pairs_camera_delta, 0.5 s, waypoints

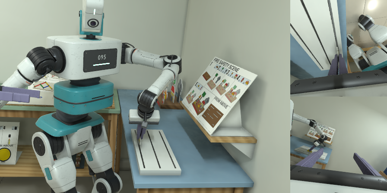R -361 -2 895, 98 12 16, 15 10 -98, 128. L -25 184 1320, -14 68 72, -99 -4 -16, 4. Base. Camera 639, 9 -95 -29

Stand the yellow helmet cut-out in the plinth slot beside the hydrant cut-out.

R: position x=+0 y=+0 z=+0 rotation rx=+0.0 ry=+0.1 rz=+0.0 | L: position x=+45 y=-71 z=+54 rotation rx=+0.1 ry=+0.0 rz=+0.0 grip=-4 | base forward=+0 left=+0 turn_left=+0.0
